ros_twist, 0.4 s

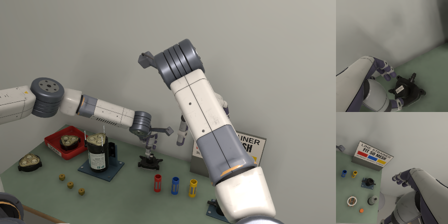R 513 -216 473, 0 0 -100, 100 0 0, 96, tips 15 -12 123, 21 106 124, 4 106 125, -13 107 122, -28 104 102. L 741 145 83, 0 0 -100, -86 -50 0, 46, tips 15 -16 124, 24 -77 125, 6 -78 125, -10 -41 66, -21 -39 59. Camera 13 -544 875, 66 55 -52, 67 -74 6

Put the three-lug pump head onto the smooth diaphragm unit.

right_twist: {linear: {x: 0.000, y: 0.000, z: 0.000}, angular: {x: 0.00, y: 0.00, z: 0.00}}
right_gripper: {position: 0.096}
right_thumb: {thumb_x: 0.000, thumb_y: 0.000, thumb_z: 0.000}
right_index: {index_x: 0.000, index_y: 0.000, index_z: 0.000}
right_middle: {middle_x: 0.000, middle_y: 0.000, middle_z: 0.000}
right_ring: {ring_x: 0.000, ring_y: 0.000, ring_z: 0.000}
right_little: {little_x: 0.000, little_y: 0.000, little_z: 0.000}
left_twist: {linear: {x: 0.001, y: 0.000, z: -0.078}, angular: {x: 0.00, y: 0.00, z: 0.00}}
left_gripper: {position: 0.046}
left_thumb: {thumb_x: 0.000, thumb_y: 0.000, thumb_z: 0.000}
left_index: {index_x: 0.000, index_y: 0.000, index_z: 0.000}
left_middle: {middle_x: 0.000, middle_y: 0.000, middle_z: 0.000}
left_ring: {ring_x: 0.000, ring_y: 0.000, ring_z: 0.000}
left_little: {little_x: 0.000, little_y: 0.000, little_z: 0.000}
